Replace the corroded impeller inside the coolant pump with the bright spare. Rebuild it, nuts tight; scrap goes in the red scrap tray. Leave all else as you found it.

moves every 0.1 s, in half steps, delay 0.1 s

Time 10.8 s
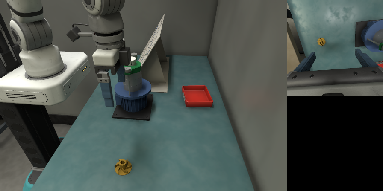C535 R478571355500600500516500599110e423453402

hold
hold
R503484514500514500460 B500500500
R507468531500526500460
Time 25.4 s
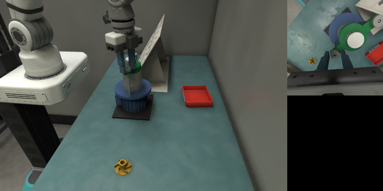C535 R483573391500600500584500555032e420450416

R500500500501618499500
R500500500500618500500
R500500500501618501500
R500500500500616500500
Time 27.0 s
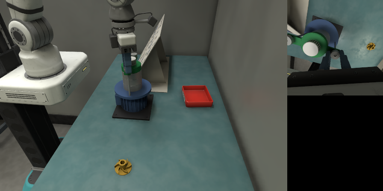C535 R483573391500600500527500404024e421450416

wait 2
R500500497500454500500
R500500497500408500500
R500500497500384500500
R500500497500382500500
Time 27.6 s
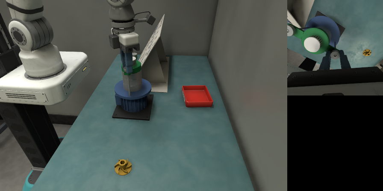C535 R483573391500600500563500422024e421450416

R500500497500380500500
R500500497500380500500
R500500497500382500500
R500500497500382500500
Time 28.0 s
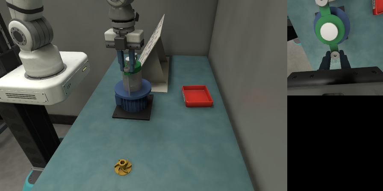C535 R483573391500600500600500494024e420450416

R500500497500380500500
R500500497500380500500
R501500499499382499500
R501500499499382499500
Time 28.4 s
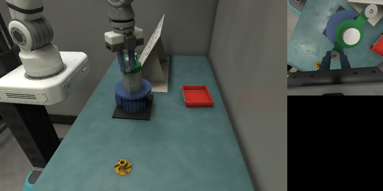C535 R483573391500600500571500570024e420450416

R501500499500382500500
R501500499500382500500
R501500499500382500500
R501500499499380499500
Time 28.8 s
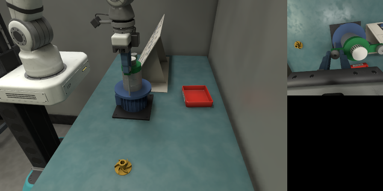C535 R483573391500600500497500600024e420450416

R501500499499382499500
R501500499500382500500
R501500499500382500500
R501498499499382499500
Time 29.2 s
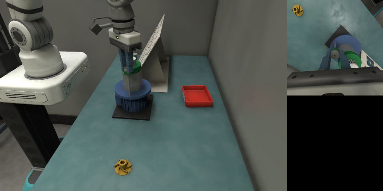C535 R483573391500600500423500564024e420450416

R501500499499382499500
R501500499499382499500
R501500499499382499500
R500500500499382499500
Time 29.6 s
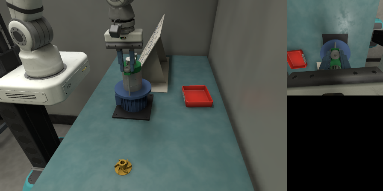C535 R483573391500600501401500486024e420450416

R500500500499382499500
R500498500500390500510
R500500500500430500508
R500500500500472500500
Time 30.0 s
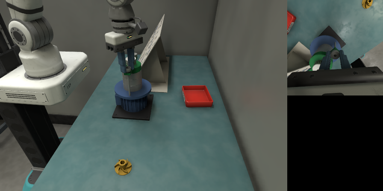C535 R483572391500600500440500420031e420450416

R499500499
hold
hold
hold
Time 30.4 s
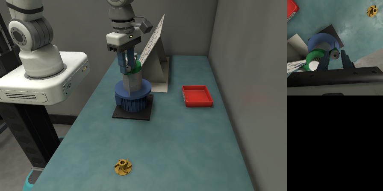C535 R483572391500600500444500417032e420450416

R500500500500546500500
R500500500500592500500
R500500500500616500500
R500500500500618500500
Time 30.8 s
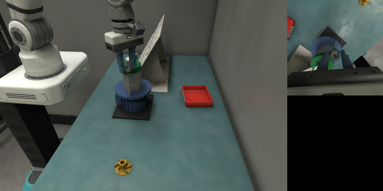C535 R483573391500600500410500456032e420450416

R500500500500618500500
R500500500500618500500
R500498500500616500500
R500498500500616500500
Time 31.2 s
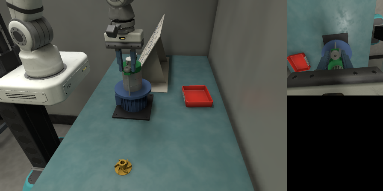C535 R483573391500600500407500536032e420450416

R500500500500618500500
R500500500500618500500
R500500500500618500500
R500500500500618500500
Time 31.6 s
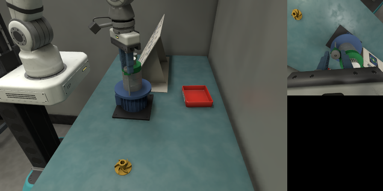C535 R483572391500600500464500593032e420450416

R500500500500618500500
R500500500501616499500
R499498501501616499500
R499500501500618500500
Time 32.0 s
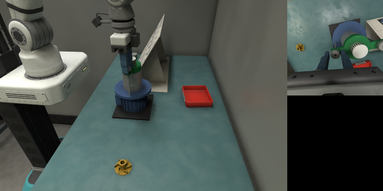C535 R483572391500600500545500589032e420450416

R500500500500618500500
R500500500500618500500
R500498500501618499500
R500500500501618499500
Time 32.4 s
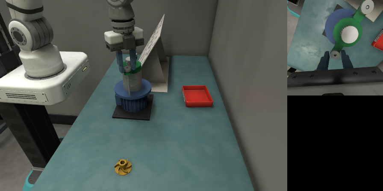C535 R483572391500600500596500527032e420450416

R500500500500618500500
R500500500501618501500
R500500500500616500500
R500500500500616500500
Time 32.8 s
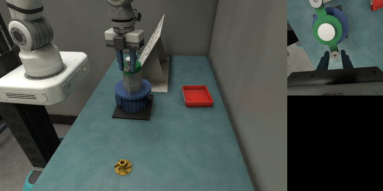C535 R483572391500600500585500447032e420450416

R500500500500618500500
R500498500501618499500
R500500500501618499500
R500500500500610500500
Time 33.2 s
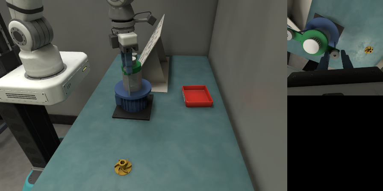C535 R483572391500600501517501402032e420450416

R500500500500572500500
hold
hold
R500500500500500500469
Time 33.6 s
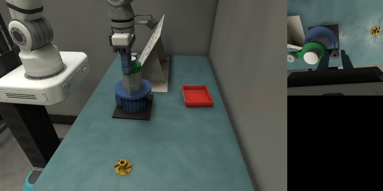C535 R483572391500600500486501401032e420450416

R500500500
hold
hold
hold
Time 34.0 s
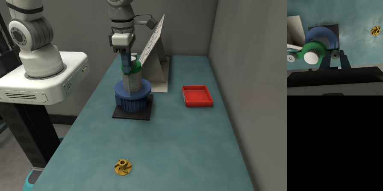C535 R483572391500600501485501401024e420450416

hold
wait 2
R499500499499456501500
R499500499499410501500
R499500499499388501500
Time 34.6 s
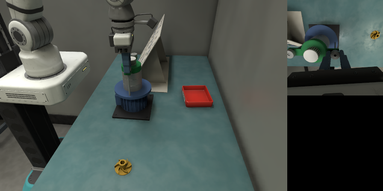C535 R483572391500600501515501401023e420450416

R499500499499388499500
R499500499499388499500
R500500497497386500500
R500500497497386500500
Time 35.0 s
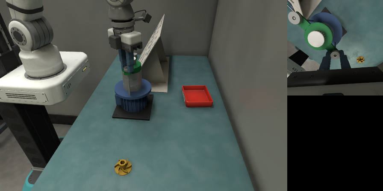C535 R483572391500600501581500441023e420450416

R500500497499386499500
R500500497499388499500
R500500497499388499500
R500500497499388499500
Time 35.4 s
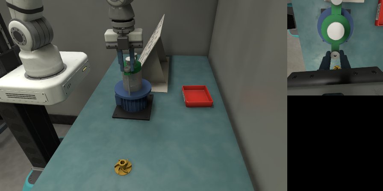C535 R483572391500600501599500516023e420450416

R500500497499386499500
R500500497499386499500
R501500499499386499500
R501500499499388499500
